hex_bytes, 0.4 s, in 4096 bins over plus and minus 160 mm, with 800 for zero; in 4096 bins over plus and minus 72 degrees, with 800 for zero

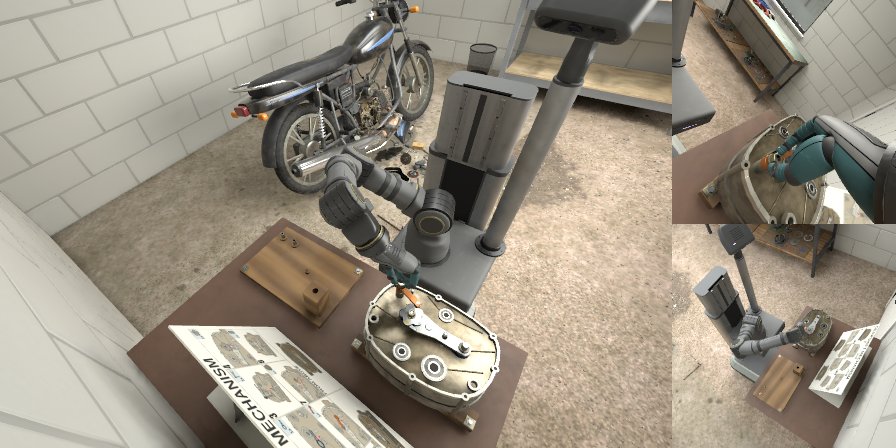R 99 551 347, 5 100 -2, 90 -5 -44, 6, tips 13 27 104, 13 54 105, 5 36 62. Base. Camera 695, -4 73 68, 100 6 0

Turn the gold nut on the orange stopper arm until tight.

8078048017FB7EE950FE280182C8008017E4801800800800800800800
